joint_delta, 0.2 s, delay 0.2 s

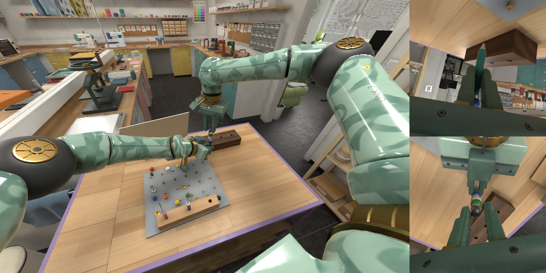R joints 120 39 -119 90 136 -92 122, 523 -242 218, 1 0 -100, 77 63 1, 21. L joints 100 -15 -131 64 -24 1 138, 520 -241 113, 27 -77 -57, 94 34 0, 10. Torso joints 356. Base. Head -25 41. Camera 137 -36 551, 69 -32 -65, -43 -90 0

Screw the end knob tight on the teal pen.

R428521609497478414056500 L500501500501500499500490 B500500500
